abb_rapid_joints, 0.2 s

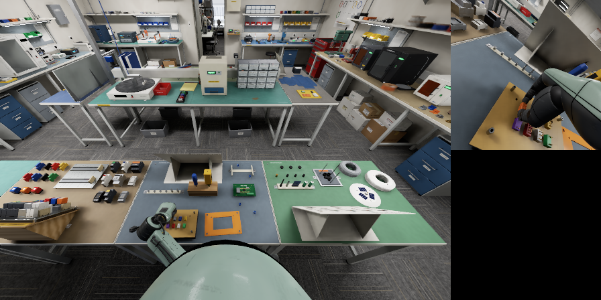R joints -53 0 101 -31 -78 54, 440 320 62, 2 0 -100, 100 -2 2, 7, tips 20 38 148, 21 74 150, 8 54 76, -14 51 67. Torso joints 750. Base. Head 0 45. Camera 111 0 933, 71 0 -71, 0 -100 0
MoveAbsJ [-52.5,0.3,101.1,-30.6,-78.2,53.8], vmax, fine, tool0;
g_MoveTo 7.2;
Set_thumb [19.5,37.6,148.3];
Set_index [21.0,73.6,150.0];
Set_middle [8.1,54.0,75.9];
Set_ring [-13.7,51.3,67.2];
Set_torso [750.4];
Set_base [0.0,0.0,0.0];
Set_head [0.1,45.0];

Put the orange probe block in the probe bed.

MoveAbsJ [-52.5,0.3,101.0,-30.6,-78.1,53.9], vmax, fine, tool0;
g_MoveTo 0.0;
Set_thumb [20.5,46.4,146.1];
Set_index [22.5,64.9,147.7];
Set_middle [8.1,54.0,75.8];
Set_ring [-13.7,51.4,67.2];
Set_head [0.1,45.1];
